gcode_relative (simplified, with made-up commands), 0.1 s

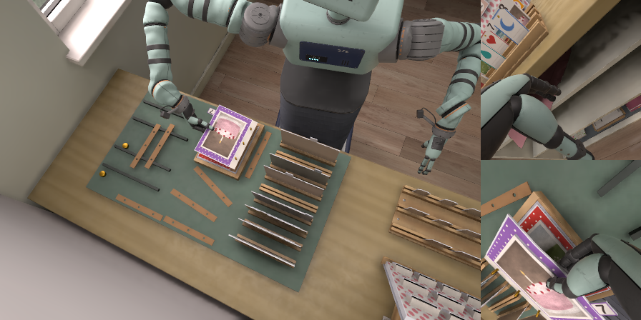R 396 -334 854, 18 98 -13, 4 -14 -99, 0, tips 13 32 104, 17 45 105, 4 44 105. L 287 383 721, -1 0 -100, -100 0 1, 81, tips 13 10 103, 18 -89 104, 3 -90 105. Base. Camera 839 -5 1832, -34 -19 -92, -26 96 -10

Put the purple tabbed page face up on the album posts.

T1 G91 G1 X0.0 Y0.0 Z-3.0 A0.0 B0.0 C0.0 S0.0
